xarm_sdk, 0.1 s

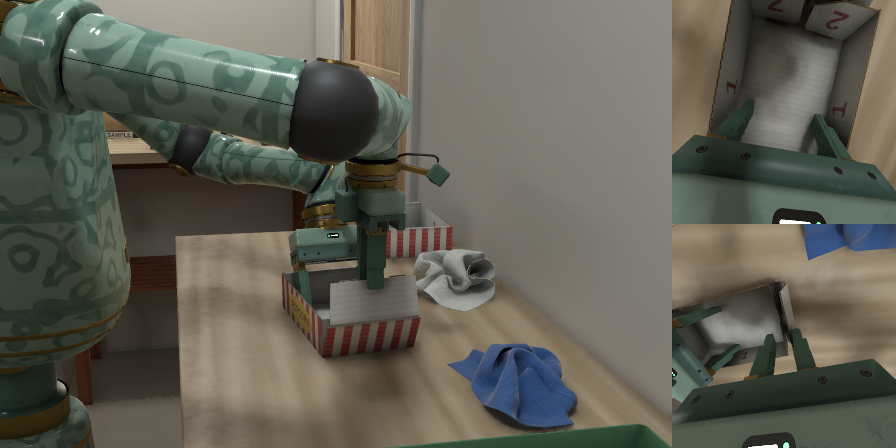R 452 -113 109, -1 0 -100, 6 -100 0, 24. L 443 15 17, 3 -43 -90, -100 -6 0, 80. Base. Camera 144 -1097 443, 25 94 -25, 97 -25 1
right.set_servo_cartesian([451.5, -112.8, 109.0, 179.7, 0.3, 3.5])
right.set_gripper_position(184)
left.set_servo_cartesian([442.5, 15.5, 16.7, -180.0, -25.3, -86.4])
left.set_gripper_position(618)
base.move(0.0, 0.0, 0.0)

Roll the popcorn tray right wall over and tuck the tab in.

right.set_servo_cartesian([452.2, -113.0, 105.9, 179.8, 0.4, 3.4])
left.set_servo_cartesian([443.9, 15.8, 16.3, -180.0, -25.3, -86.4])
left.set_gripper_position(617)
base.move(0.0, 0.1, 0.0)
